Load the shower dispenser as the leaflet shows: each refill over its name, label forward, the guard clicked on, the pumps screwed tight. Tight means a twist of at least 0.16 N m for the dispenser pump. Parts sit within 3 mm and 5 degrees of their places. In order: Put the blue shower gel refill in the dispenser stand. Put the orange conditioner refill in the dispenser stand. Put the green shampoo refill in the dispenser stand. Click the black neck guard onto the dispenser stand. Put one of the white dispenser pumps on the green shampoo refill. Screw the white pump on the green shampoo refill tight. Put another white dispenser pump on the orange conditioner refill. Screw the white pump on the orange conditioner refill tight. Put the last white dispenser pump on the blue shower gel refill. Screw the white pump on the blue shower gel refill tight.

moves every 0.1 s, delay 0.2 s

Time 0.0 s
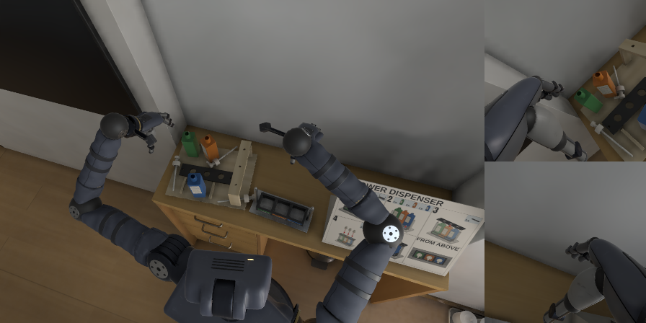C562 R531725375500600500549500587096t515488623i521606624m504606625r487607622l472604602e574703300 L415726389500600500451500413096t515512623i521394624m504394625r487393622l472396602e359733330

hold
R500499500 L500499500
R500496500e500496500 L500495500e500496500
R500491499e500491500 L500491500e500491500
R500486499e501486500 L501487499e500487500
R501483499e500483500 L501483499e500483500
R501479500e500480500 L500479500e500480500
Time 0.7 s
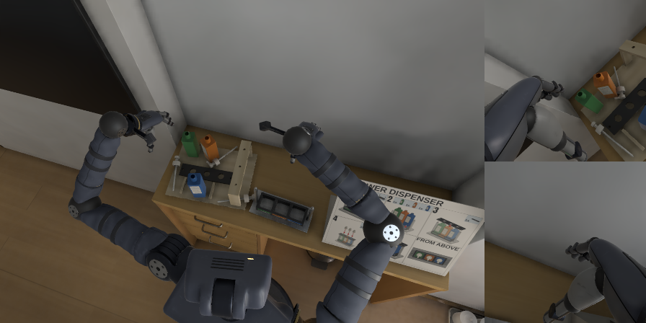C562 R531723375500600500549500587096t515488623i521606624m504606625r487607622l472604602e574701300 L415724389500600500451500413096t515512623i521394624m504394625r487393622l472396602e360731331

R500476500e499477500 L500476500e500477501
R500472500e498474500 L500472500e501474502
R500475500e499477500 L500476499e500476501
R500477500e500478500 L500477499e500478500
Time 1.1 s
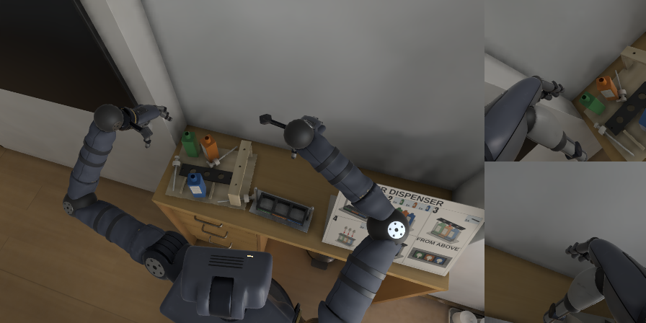C562 R531714375500600500549500587096t515488623i521606624m504606625r487607622l472604602e573693299 L415715389500600500451500413096t515512623i521394624m504394625r487393622l472396602e360722331

R500479500e500478500 L500478500e500478500
R500479500e500478500 L500478500e500478500
R500479500e500479500 L500479500e500479500
R500479499e500480500 L500480500e500480500
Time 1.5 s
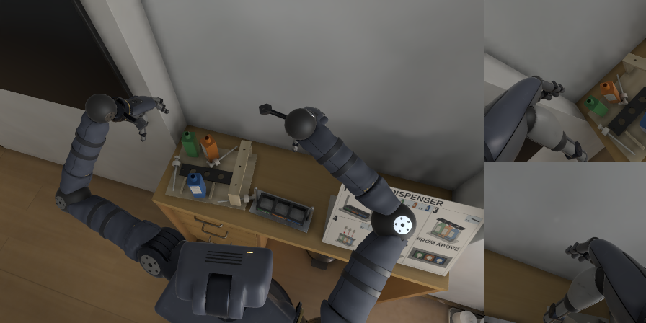C562 R531704375500600500549500587096t515488623i521606624m504606625r487607622l472604602e573683299 L415705389500600500451500413096t515512623i521394624m504394625r487393622l472396602e360712331

R500480499e501481500 L500480500e500480500
R501479500e501479500 L500479500e500479500
R501478500e500477500 L500477499e500478500
R500477500e500477500 L501477499e500477500
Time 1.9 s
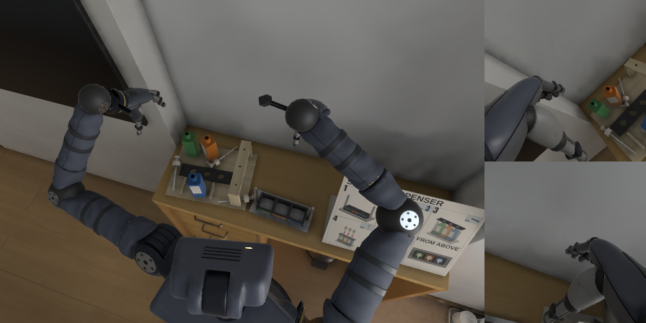C562 R531695375500600500549500587096t515488623i521606624m504606625r487607622l472604602e573674300 L415696389500600500451500413096t515512623i521394624m504394625r487393622l472396602e360703331

R500477500e500477500 L501477500e500477500
R500477500e500477500 L500477500e500477500
R500477500e500477500 L500477500e500477500
R500477499e500478500 L500477500e500477500
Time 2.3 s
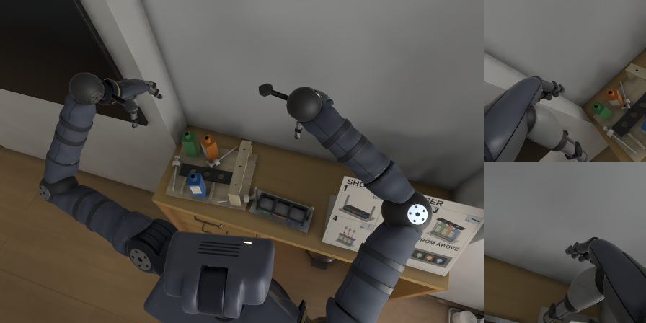C562 R531685375500600500549500587096t515488623i521606624m504606625r487607622l472604602e573664299 L415686389500600500451500413096t515512623i521394624m504394625r487393622l472396602e360693331

R500478499e500478500 L500478500e500478500
R500479500e500478500 L500479499e500479500
R500479500e500478500 L500479499e500479499
R500478500e500479500 L500479500e500478500
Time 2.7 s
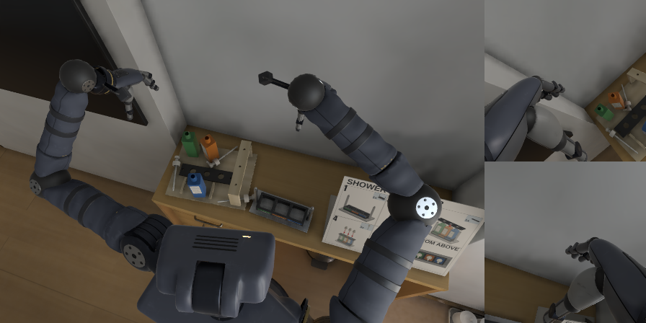C562 R531675375500600500549500587096t515488623i521606624m504606625r487607622l472604602e573655299 L415676389500600500451500413096t515512623i521394624m504394625r487393622l472396602e360684331

R501478500e500479500 L500478500e500478500
R501479500e500479500 L500478500e500479500
R500479499e500479500 L501479500e500479500
R500479499e500479500 L501479500e500479500
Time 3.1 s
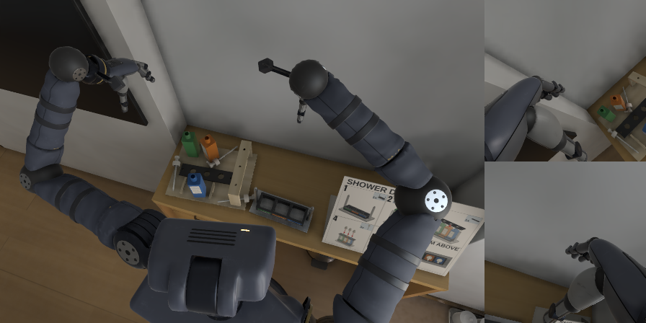C562 R531667375500600500549500587096t515488623i521606624m504606625r487607622l472604602e573645300 L415668389500600500451500413096t515512623i521394624m504394625r487393622l472396602e360675331

R500480500e500480500 L500480499e500480500
R500482500e501481500 L500482499e500482499
R500486500e502483501 L500486500e499484497
R501490500e502488500 L500490500e499488498
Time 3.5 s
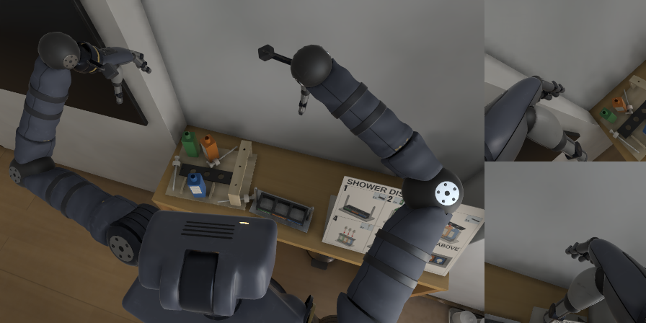C562 R531657375500600500549500587096t515488623i521606624m504606625r487607622l472604602e573636299 L415658389500600500451500413096t515512623i521394624m504394625r487393622l472396602e360666331

L500495500
R500498500
hold
hold
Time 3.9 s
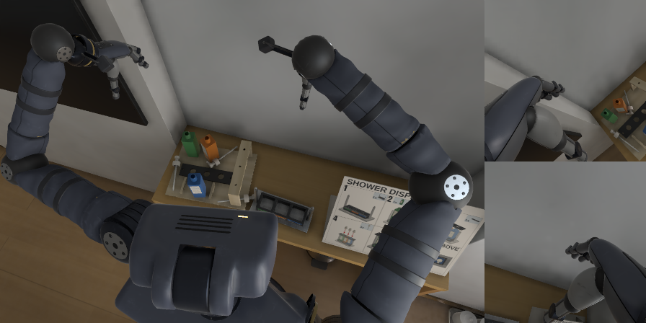C562 R531653375500600500549500587096t515488623i521606624m504606625r487607622l472604602e574631299 L415654389500600500451500413096t515512623i521394624m504394625r487393622l472396602e359661330

hold
hold
B500500495
B500500482
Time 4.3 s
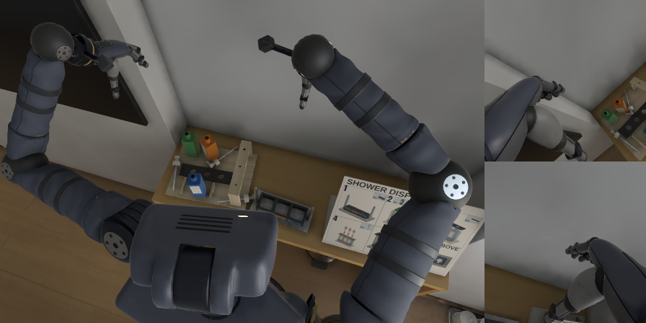C562 R531653375500600500549500587096t515488623i521606624m504606625r487607622l472604602e574631300 L415654389500600500451500413096t515512623i521394624m504394625r487393622l472396602e360661331

R501500499 L502500500 B500500463
R504500499 B500500447
L505499500 B500500439
B500500439
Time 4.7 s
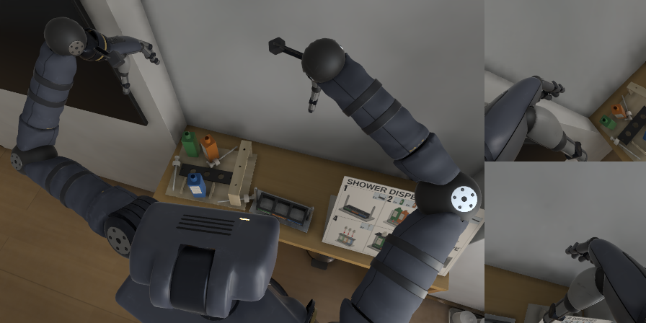C562 R539653370500600500555500584096t515488623i521606624m504606625r487607622l472604602e576631294 L425654393501600500445500416096t515512623i521394624m504394625r487393622l472396602e364661336

B500500447
B500500461
L496500499 B500500481
R496499500 B496500501
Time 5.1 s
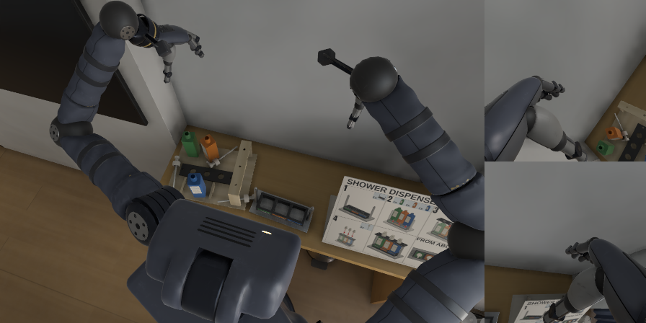C562 R561653357500600500568500573096t515488623i521606624m504606625r487607622l472604602e583631275 L452654398500600500432500427096t515512623i521394624m504394625r487393622l472396602e381660354

R496500501 L496500500 B487500521
B476499539
R495497495 L495498494 B466498554
L494498491 B460498563
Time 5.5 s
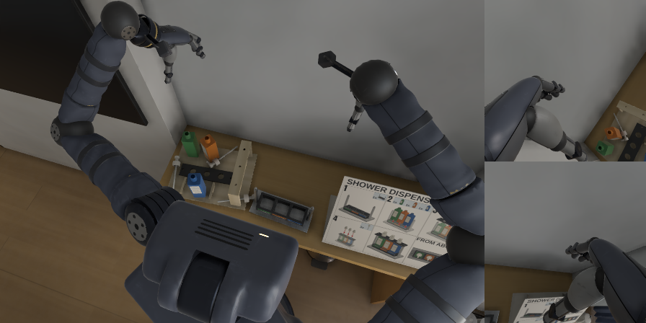C562 R557654357499600500567501574096t515488623i521606624m504606625r487607622l472604602e582631272 L447654397500600499433499426096t515512623i521394624m504394625r487393622l472396602e381660353

R495496493 B457497565
B458498563
L503499501 B464498554
B473499541
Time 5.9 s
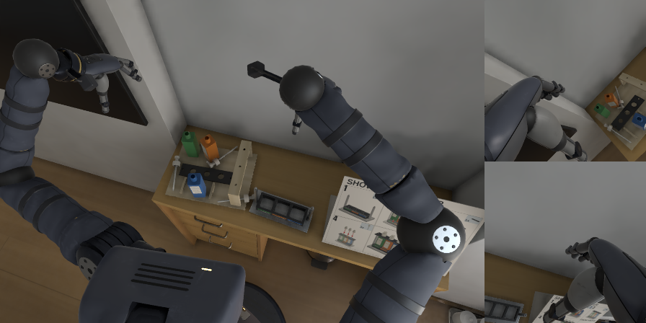C562 R521652356500600500552500586096t515488623i521606624m504606625r487607622l472604602e565631279 L406654374501600500448500414096t515512623i521394624m504394625r487393622l472396602e353661323

R506502504 L506500504 B483499526
R505502504
R505502504 L505501505
hold
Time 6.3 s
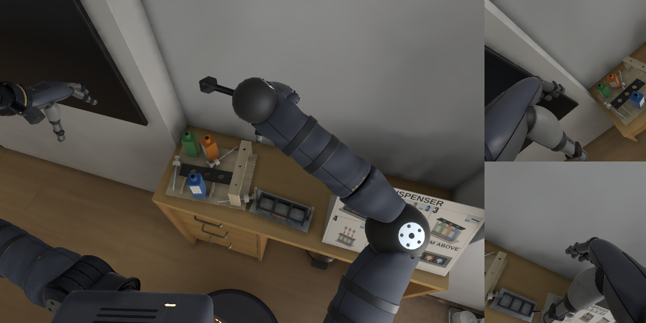C562 R503652353500600500543500590096t515488623i521606624m504606625r487607622l472604602e552631281 L386654358501600500458501409096t515512623i521394624m504394625r487393622l472396602e337661298

hold
L499499498
hold
hold
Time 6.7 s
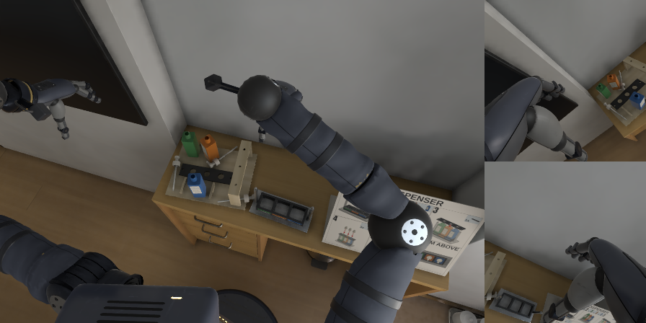C562 R505653354500600500543500590096t515488623i521606624m504606625r487607622l472604602e552631281 L389654360500600500457500410096t515512623i521394624m504394625r487393622l472396602e337661298

hold
hold
hold
hold
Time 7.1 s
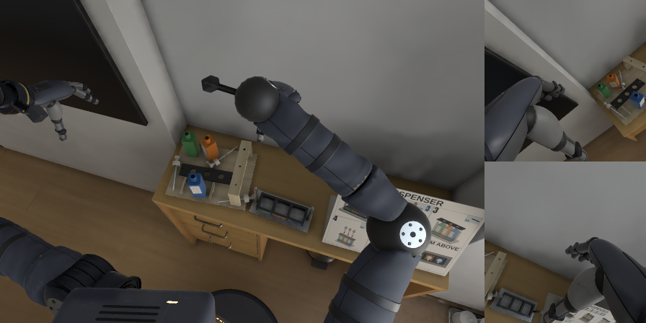C562 R504653354500600500543500590096t515488623i521606624m504606625r487607622l472604602e552631281 L388654360500600500457500410096t515512623i521394624m504394625r487393622l472396602e337661298

Li501500500r500505501
Lm501500500r500528499l501515506
Li502500500m502500500r501560478l505546502
Lr502557452l507562477
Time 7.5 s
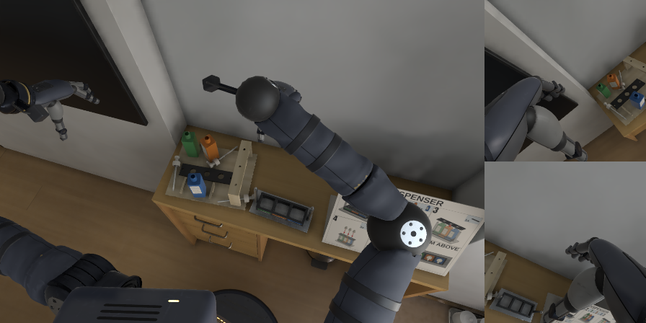C562 R505653354500600500543500590096t515488623i521606624m504606625r487607622l472604602e552631281 L388654360500600500457500409096t515512623i522395624m504394625r487397622l472396603e337661298

Lr505531448l506545453
Ll503516461
Ll500500480
Ll501500496
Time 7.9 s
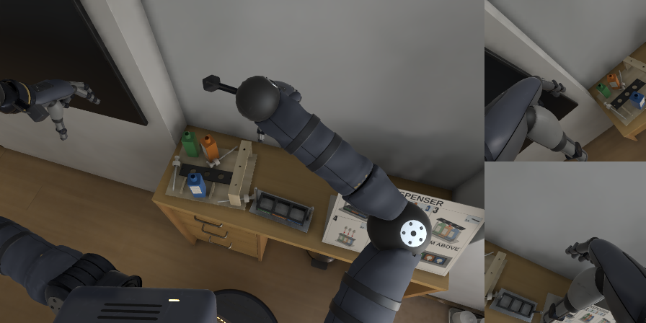C562 R505653354500600500543500590096t515488623i521606624m504606625r487607622l472604602e552631281 L388654360500600500457500409096t515512623i523394624m506394625r490460571l479463571e337661298

R504503497 Lt500494501i500510501m500507500l501500497
R512509489e517496488 Lt500488501i500513501m500512500
R523517480e530500481 Lt500492501i501506500m500512500
R534525470e542511475 Lt500494500i501504500m500505500
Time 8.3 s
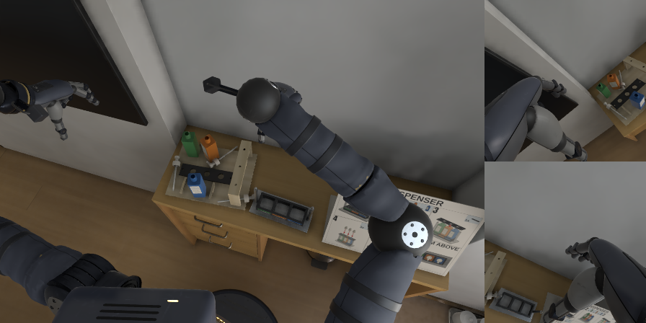C562 R505654353500600500543500590096t515488623i521606624m504606625r487607622l472604602e553631281 L388654360500600500457500409094t515508624i523401625m506398625r490460566l479461561e337661298

R541531464 Lt500497500i500502500
R543532463 Lt500487501i499508501m500504500r500500498l500500498
R542532464 Lt500497500i500501500m500502500r499500500l500500499
R540532464 Lt500501500i500499500
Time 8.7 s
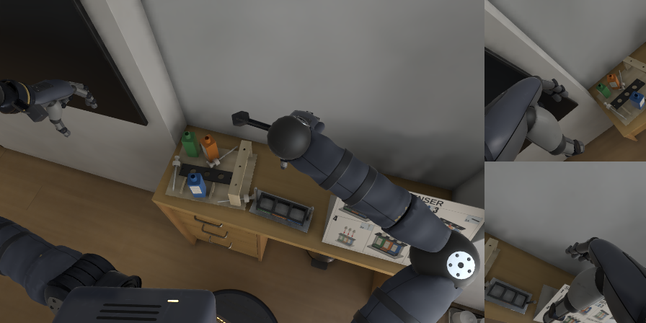C562 R517663342500600501543499590096t515488623i521606624m504606625r487607622l472604602e569635270 L388654360500600500457500410079t515500624i524407625m506406625r490460566l479461560e337661298

R540532464 Lr500500501l500500501
R540532463
R541532463
R542532463
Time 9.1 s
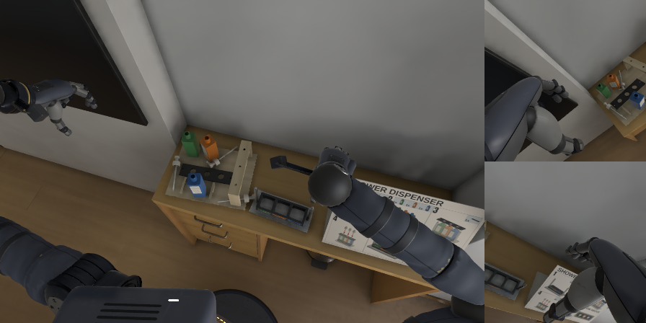C562 R536679323500600500543500590096t515488623i521606624m504606625r487607622l472604602e585645252 L388654360500600500457500410075t515498625i524408626m506408625r490460566l479461559e337661298

R541532464
R541532464
R541532464
R540532463
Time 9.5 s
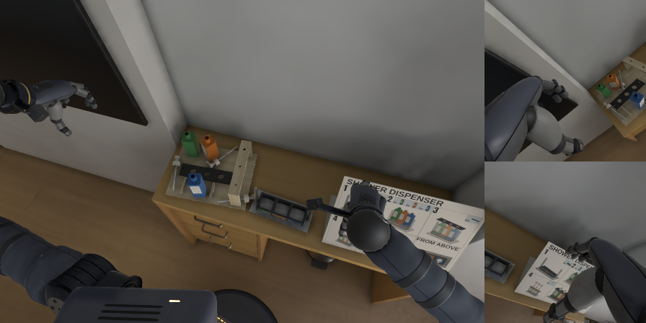C562 R554693307500600500543500590096t515488623i521606624m504606625r487607622l472604602e595655227 L388654360500600500457500410075t515498625i524408626m506408625r490460566l478461560e337661298

R540532464
R539530465
R534527469
R525520478
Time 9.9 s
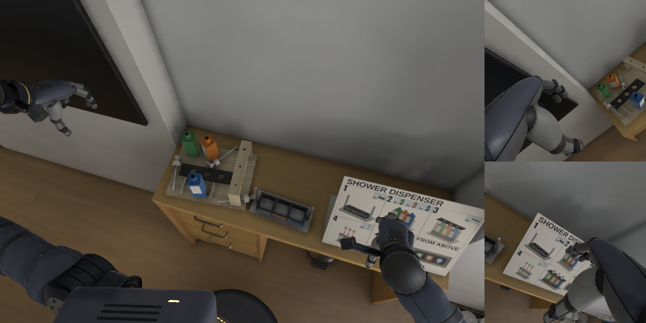C562 R570706291500600500543500590096t515488623i521606624m504606625r487607622l472604602e594660198 L388654360500600500457500410075t515498625i524408626m506408625r490460566l478461560e337661298

R516512487
R507505495
hold
R500500500
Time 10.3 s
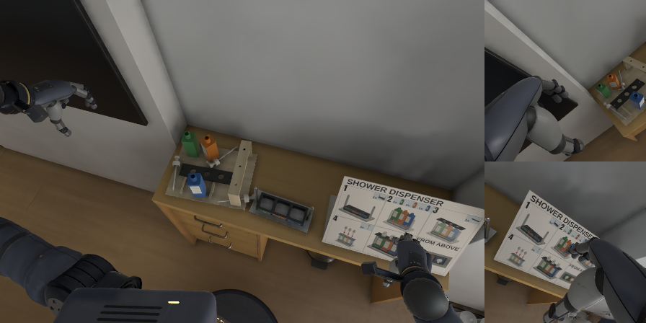C562 R579713283500600500543500590096t515488623i521606624m504606625r487607622l472604602e589660182 L388654359500600500457500410075t515498625i524408626m506408625r490460566l478461560e337661298

hold
hold
L500501501501500500500
L500504505502500499500
L500508509504500499500
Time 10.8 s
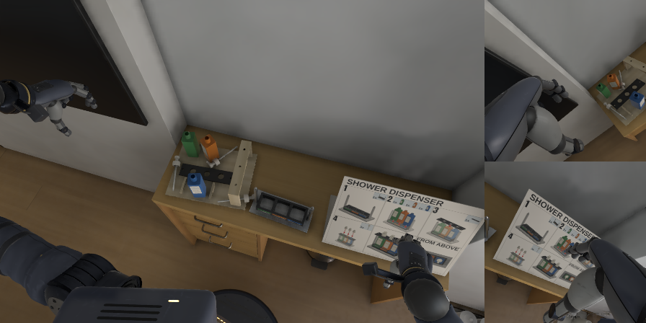C562 R580714282500600500543500590096t515488623i521606624m504606625r487607622l472604602e589660181 L388654360500600500457500410075t515498625i524408626m506408625r490460566l478461560e337661298

L501512513506499498500
L502515516509500497500e499517494
L504517519510501497500e499519494
L507519521512501497500e500522494
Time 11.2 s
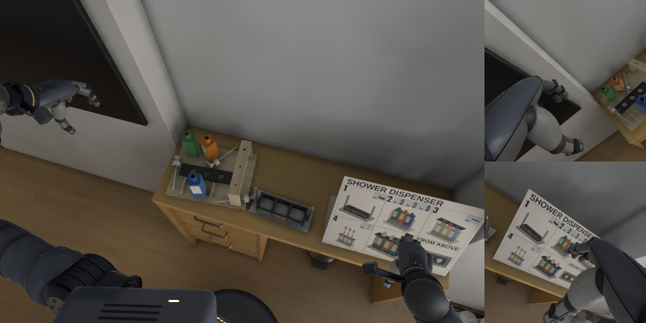C562 R580714282500600500543500590096t515488623i521606624m504606625r487607622l472604602e589660181 L388656363502600504458504410075t515498625i524408626m506408625r490460566l478461560e336663296

L511522522514502496500e502526494
L516523522516504496500e504530495
L523522521517506495500e505532495
L531520519519508494500e507535495
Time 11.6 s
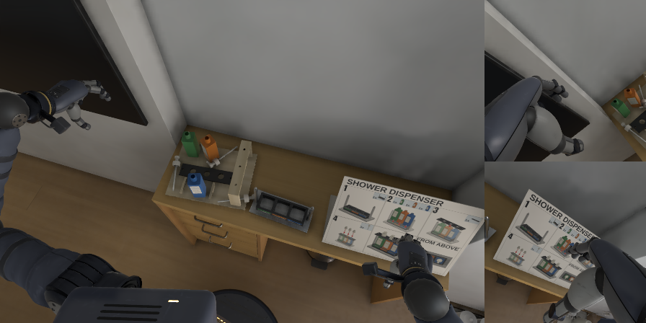C562 R580714282500600500543500590096t515488623i521606624m504606625r487607622l472604602e589660181 L392665373508597522457523413075t515498625i524408626m506408625r490460566l478461560e336672294

L537519515519509493500e510536497
L538528511513506492500e513536498
L528552508498497490500e515536498
L517577505484489489500e516536495
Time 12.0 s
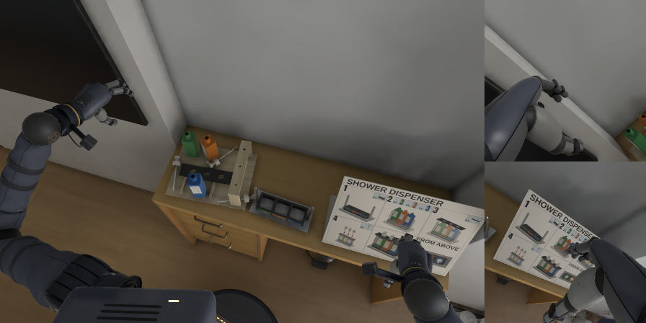C562 R580714282500600500543500590096t515488623i521606624m504606625r487607622l472604602e589660181 L405674381519588544452548427075t515498625i524408626m506408625r490460566l478461560e339686292

L513589500477485490500e516534494
L516586493477485491500e517531494
L520580487479486492500e517528494
L523571483482487494500e517525495
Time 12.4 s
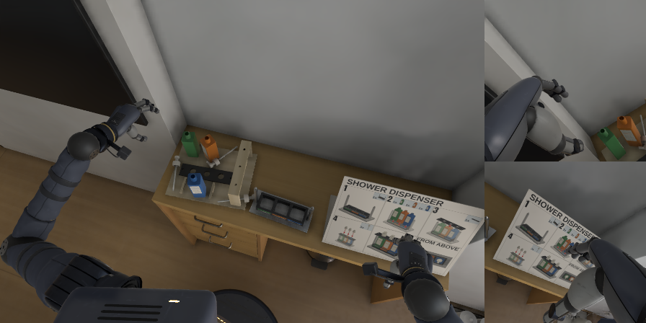C562 R580714282500600500543500590096t515488623i521606624m504606625r487607622l472604602e589660181 L415703383527591532467540414075t515498625i524408626m506408625r490460566l478461560e345700291

L525562481484489496500e517523496
L525554481486491496500e516520497
L523545482489492497500e514516497
L520536483492493498500e512513497
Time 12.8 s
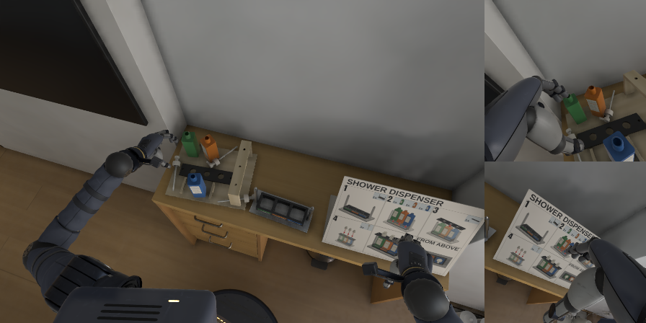C562 R580714282500600500543500590096t515488623i521606624m504606625r487607622l472604602e589660181 L424734375531594511487516402075t515498625i524408626m506408625r490460566l478461560e353712288

L517526486494495498500e510511498
L513518489495496499500e508508499
L508511493e505504500
hold
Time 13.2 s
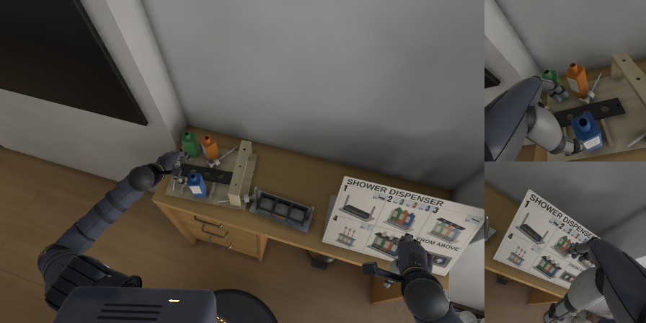C562 R580714282500600500543500590096t515488623i521606624m504606625r487607622l472604602e589660181 L432749368534594503497504400075t515498625i524408626m506408625r490460566l478461560e358718287

hold
L500500500
hold
L500500500i500501500m501502500
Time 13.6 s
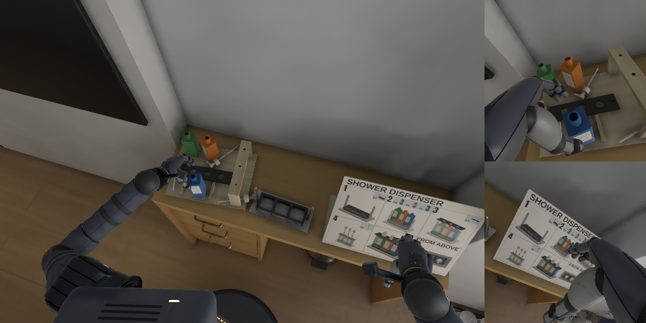C562 R580714282500600500543500590096t515488623i521606624m504606625r487607622l472604602e589660181 L435753366534594500500500400075t515498625i524408626m506408625r490460566l478461560e359719286

L500503501t500496500i500504500m501505500
L500509501499500499500m500505500
L501516501i500504500m500505500
L502520501t500496500i500504500m500505500
L503520501i500504500m500505500
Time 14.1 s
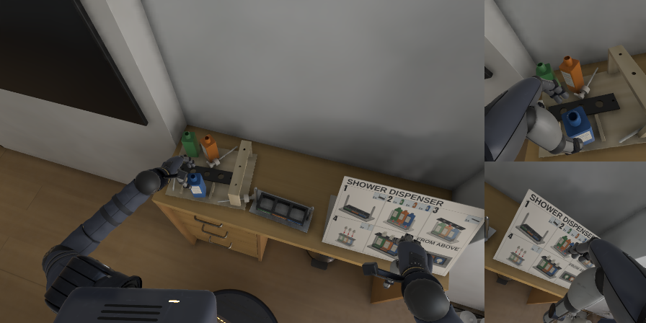C562 R580714282500600500543500590096t515488623i521606624m504606625r487607622l472604602e589660181 L435755366534594500500500400069t515495625i523411626m507412625r490460566l478461560e360719286

L503518501t500496500i500504500m500505500
L502514500t500496500i500504500m500505500
L502510500i500504500m500505500
L501506500t500496500i500505500m500505500
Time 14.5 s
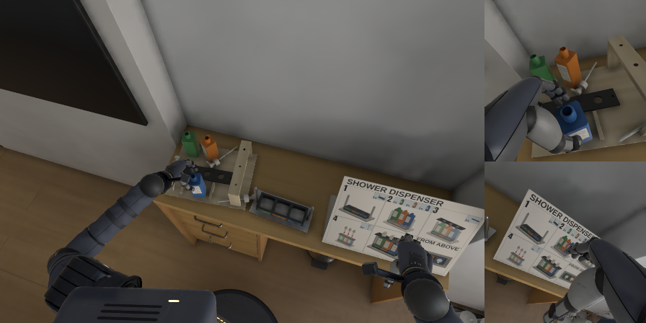C562 R580714282500600500543500590096t515488623i521606624m504606625r487607622l472604602e589660181 L436763366535594499500499400059t515492625i523416626m506418625r490460566l478461560e362722285

Lt500496500i500505500m500505500
Lt500496500i500505500m500501500
Lt500496500i500505500m500499500
Lt500495500i500506500
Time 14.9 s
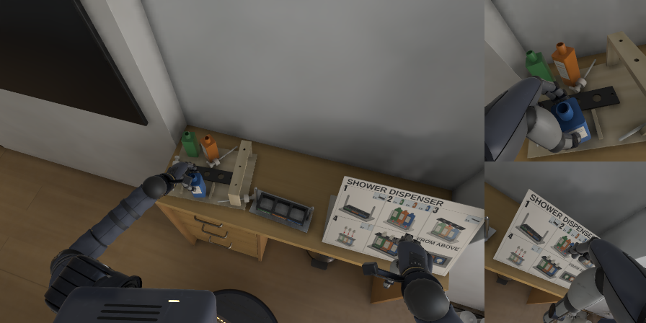C562 R580714282500600500543500590096t515488623i521606624m504606625r487607622l472604602e589660181 L437766366535594499500499400049t515487625i523422626m506424625r490460566l478461560e363723284

L500500499500499500500t500498500i500502500m500502500
L500499499501499501500t501492499i500504499m500506499r500500498l500500498
Lt501485497i499508498m500508498r500500497l501500497
Lt501482497i499509498m500508498r500500497
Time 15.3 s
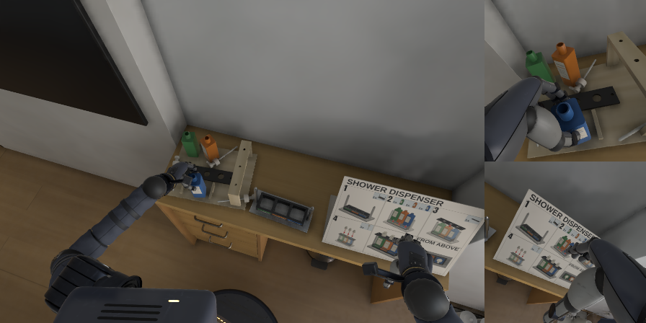C562 R580714282500600500543500590096t515488623i521606624m504606625r487607622l472604602e589660181 L437766366535594500500500400046t515485625i524425626m506423626r490460566l478461560e364723284

Lt501481496i499511498m499510497r500500497l501499497
Lr500500497
Lt502482497r500500497l501499498
Lr500500497l500500498
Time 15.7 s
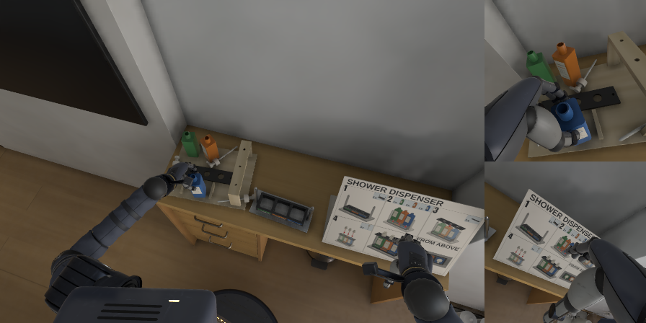C562 R580714282500600500543500590096t515488623i521606624m504606625r487607622l472604602e589660181 L437766366534594501501500400043t515483624i524426625m506425625r490460563l479461556e364724283

hold
Li499510498m500509498r500499497l500500498
hold
hold
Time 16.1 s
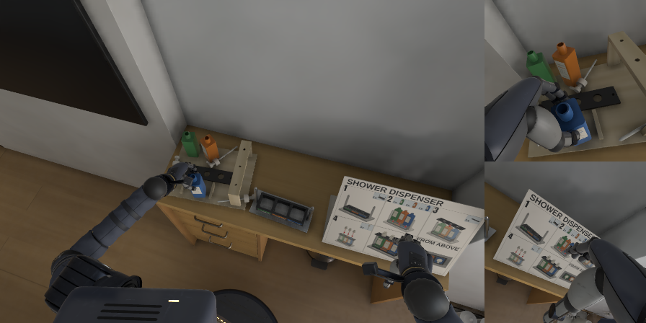C562 R580714282500600500543500590096t515488623i521606624m504606625r487607622l472604602e589660181 L437766366534594501501500400043t515484624i524426625m506426625r490460559l479460553e364724283

L500491500r499499499l500499499
L500480500
L500463500500500499500
L500448499r500499499l500499499
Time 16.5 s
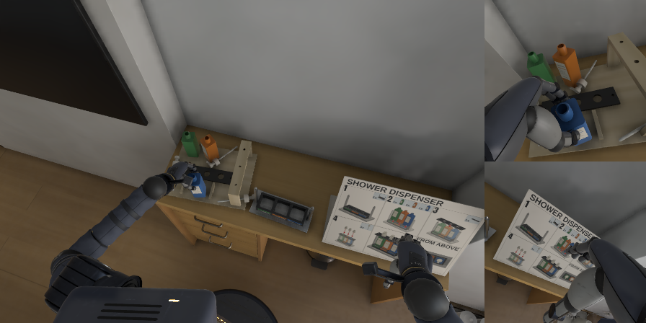C562 R580714282500600500543500590096t515488623i521606624m504606625r487607622l472604602e589660181 L437764366534594500501500400043t515484624i524426625m506426625r490459557l479459552e364723284

L500438500e489482523
L502436500
L514439497499503500500
L529447493499505500500
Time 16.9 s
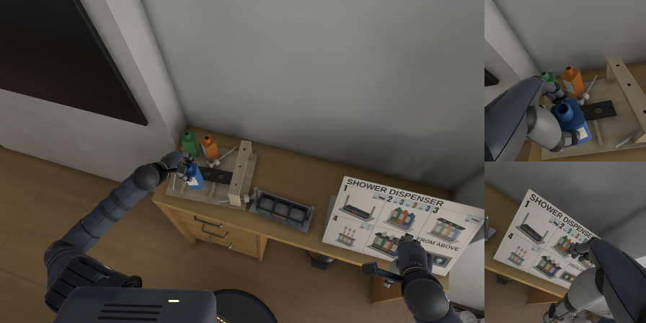C562 R580714282500600500543500590096t515488623i521606624m504606625r487607622l472604602e589660181 L437742366535594501501500400043t515484624i524426625m506426625r490458556l478458551e360719290

L546466488500506500500
L558484485500506500500
L563494484500507500500
L564497484500508500500
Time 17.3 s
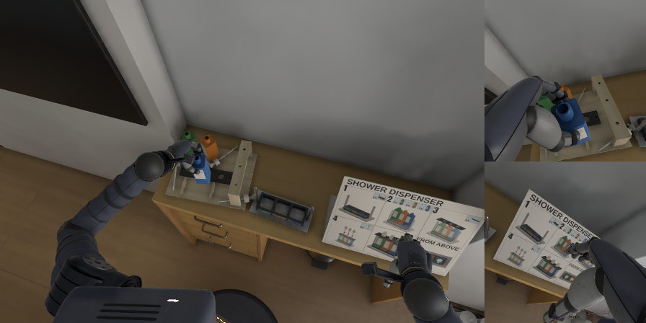C562 R580714282500600500543500590096t515488623i521606624m504606625r487607622l472604602e589660181 L451724362534594498494500400043t515484624i524426625m506426625r490458556l478458551e367716304

L563499484500508500500
L563499484500508500500
L563499484500508499500
L563499484500508499500
